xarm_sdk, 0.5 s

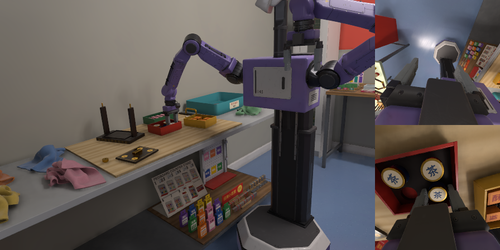R 271 -598 51, 0 0 -100, -100 0 0, 52. L 350 240 409, 0 0 -100, 0 -100 0, 94. Base. Camera 1309 660 510, -65 -70 -28, -72 69 -8
right.set_servo_cartesian([271.5, -597.5, 51.2, 179.7, -0.2, -89.9])
right.set_gripper_position(471)
left.set_servo_cartesian([350.1, 239.8, 409.3, -180.0, 0.0, 0.0])
left.set_gripper_position(850)
base.move(0.0, 0.0, 0.0)

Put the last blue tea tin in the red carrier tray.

right.set_servo_cartesian([204.9, -619.6, 95.2, 179.7, 0.2, -88.9])
left.set_servo_cartesian([350.2, 239.9, 409.3, -180.0, 0.0, 0.0])
base.move(0.1, 0.0, 0.0)
